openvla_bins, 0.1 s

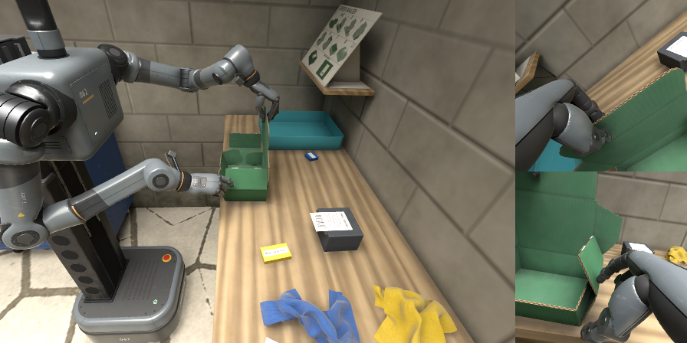R -131 60 877, 25 37 90, 97 -9 -23, 44, tips 16 5 124, 27 87 125, 6 44 75, -13 40 67. L 32 -191 925, -5 81 58, -100 -1 -7, 0, tips 17 -38 123, 24 -50 125, 6 -52 124, -13 -51 121. Base. Camera 662, 5 -80 -59

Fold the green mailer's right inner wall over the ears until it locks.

128 125 135 128 128 128 115 128 128 128 128 128 128 128 128 128 128 128 128 128 128 128 128 128 128 0 128 128 128 128 128 128 128 128 128 128 128 128 128 128 128
